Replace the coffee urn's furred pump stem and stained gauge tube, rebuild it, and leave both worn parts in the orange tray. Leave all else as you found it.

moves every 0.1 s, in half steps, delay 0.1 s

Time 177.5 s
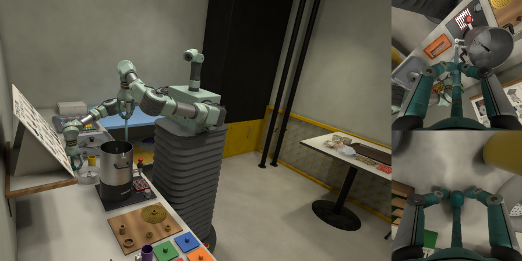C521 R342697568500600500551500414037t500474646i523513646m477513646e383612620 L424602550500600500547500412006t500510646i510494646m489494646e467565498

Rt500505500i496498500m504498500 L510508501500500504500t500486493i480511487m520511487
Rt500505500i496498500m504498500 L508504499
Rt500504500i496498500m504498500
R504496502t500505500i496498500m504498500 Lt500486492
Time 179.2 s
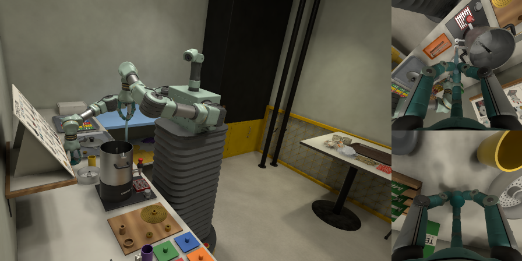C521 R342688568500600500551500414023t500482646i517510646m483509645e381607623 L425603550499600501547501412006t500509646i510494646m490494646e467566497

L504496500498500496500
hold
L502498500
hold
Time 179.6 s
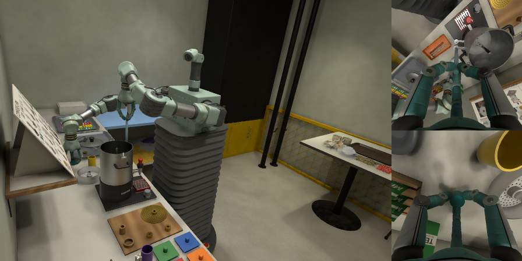C521 R342688568500600500551500414023t500482646i517510646m483509645e381607623 L425603550500600500547499412006t500509646i510494646m490494646e467565498

hold
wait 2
L506496500502500500500
Rm518491490
hold
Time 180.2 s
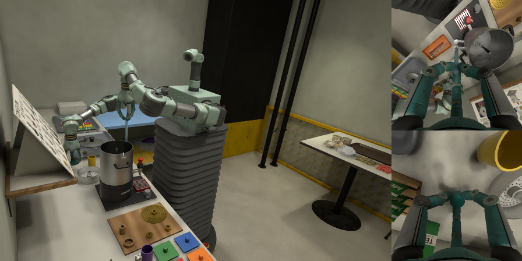C521 R342688568500600500551500414023t500482646i517510646m483509645e381607623 L425603549501600500547500412006t500509646i510494646m490494646e467565498

hold
L504504500
L504508500
L504512500
L504512500
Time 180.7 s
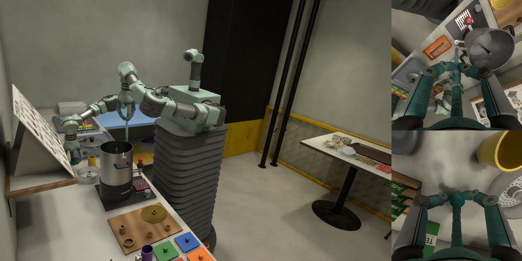C521 R342688568500600500551500414023t500482646i517510646m483509645e381607623 L425604549501600500547500412006t500509646i510494646m490494646e467566498

L504508500
hold
hold
L502494500
L502486500
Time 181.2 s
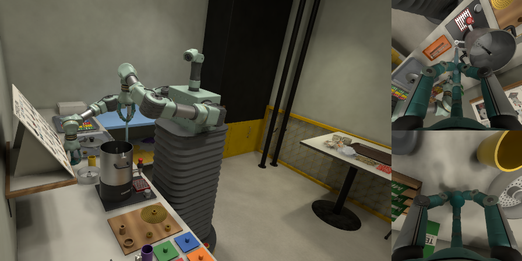C521 R342688568500600500551500414023t500482646i517510646m483509645e381607623 L425605549501600501548500412006t500509646i510494646m490494646e467567497

L504484500
Li479510486m520510487
Ri482488490m518492491
hold
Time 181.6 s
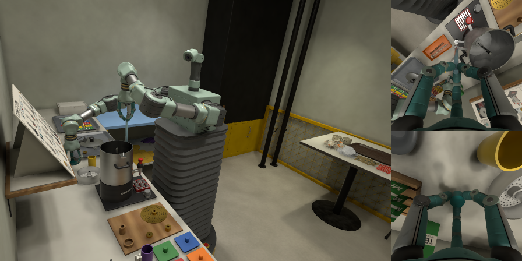C521 R342688568500600500551500414023t500482646i517510646m483509645e381607623 L425603549501600500547500412006t500509646i510494646m490494646e467566498

hold
hold
L502496500500500502500
Ri480489489m517491491
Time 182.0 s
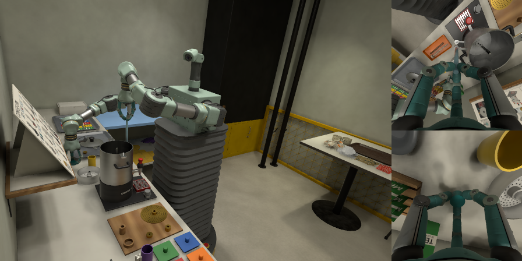C521 R342688568500600500551500414023t500482646i518510646m484510645e381607623 L425603549501600500547500412006t500509646i510494646m490494646e467566498

hold
hold
L504502500
L504506500
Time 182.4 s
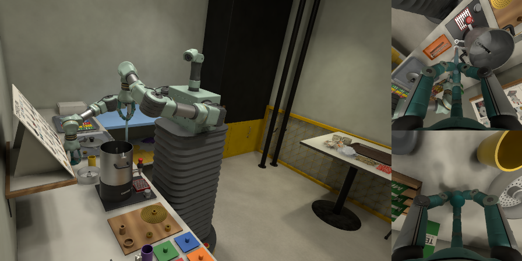C521 R342688568500600500551500414023t500482646i518510646m484510645e381607623 L425603549500600500547500412006t500509646i510494646m490494646e467566498

L504512500
L504512500
hold
hold
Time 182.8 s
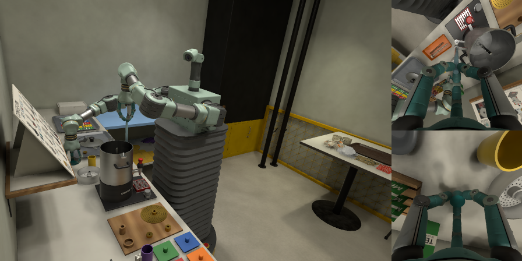C521 R342688568500600500551500414023t500482646i518510646m484510645e381607623 L425605549500600501548500412006t500509646i510494646m490494646e467567497

hold
hold
L502512500e496522498
L502528500
L504550502
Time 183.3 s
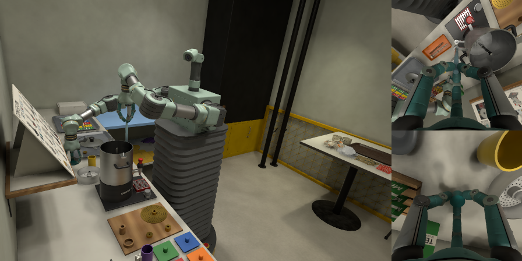C521 R342688568500600500551500414023t500482646i518510646m484510645e381607623 L425606549500600500547500412006t500509646i510494646m490494646e466570497

L504562502
L504572500
Ri480490489m517490491 L504574500
L504576500
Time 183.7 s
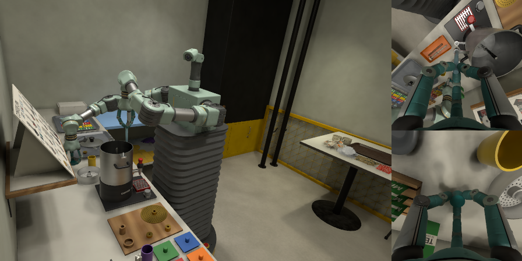C521 R342688568500600500551500414023t500482646i518510646m484510645e381607623 L425616549500600500547500412006t500509646i510494646m490494646e466578496

L504572500
L504564500
L504552500
L504532500
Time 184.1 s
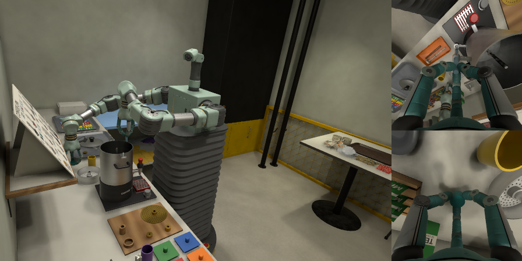C521 R342688568500600500551500414023t500482646i517511646m483510646e381607623 L425628549500600500547500412006t500509646i510494646m490494646e466587495

L504516500
hold
hold
hold
